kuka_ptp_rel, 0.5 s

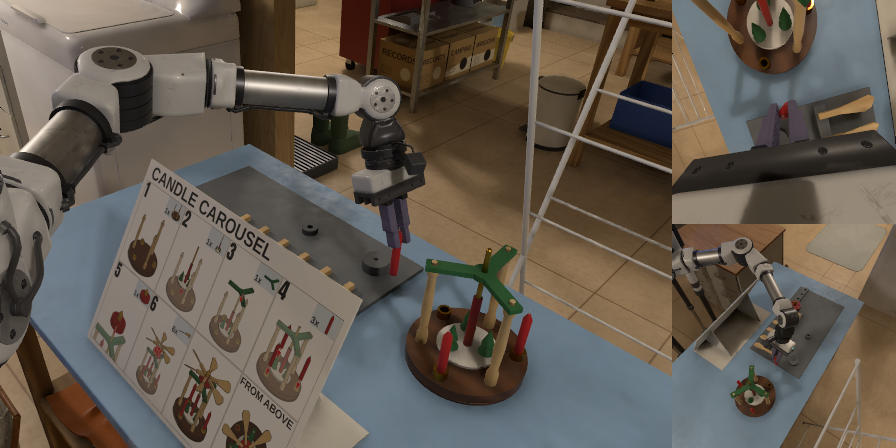R joints -46 98 100 78 61 73 66, 834 -5 141, -2 -35 -93, -100 6 0, 13. Torso joints 676. Base. Camera 199 -473 685, 60 57 -56, 71 -70 5

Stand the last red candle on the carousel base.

PTP_REL {A1 14.49, A2 -3.57, A3 -0.71, A4 -13.70, A5 0.54, A6 7.17, A7 15.59}
GRIP(0.0)
